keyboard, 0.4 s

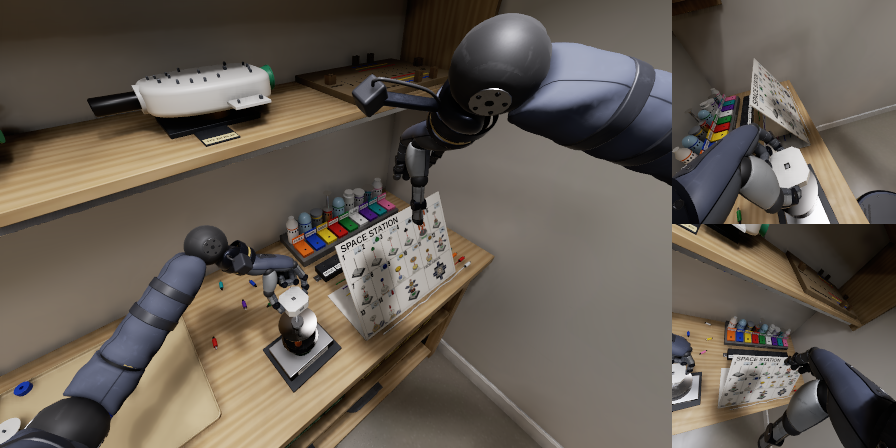R 114 247 362, 0 100 0, -3 0 100, 96, tips 15 -12 123, 21 106 124, 4 106 125, -13 107 122, -28 104 102. L -97 532 362, 28 91 -31, -72 -1 -70, 32, tips 15 -15 124, 15 -79 125, 6 -45 62, -10 -43 56, -22 -41 51. Base. Head -2 41. Camera 774, 0 65 76, 100 0 0

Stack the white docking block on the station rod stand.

L> f14 w1 x15
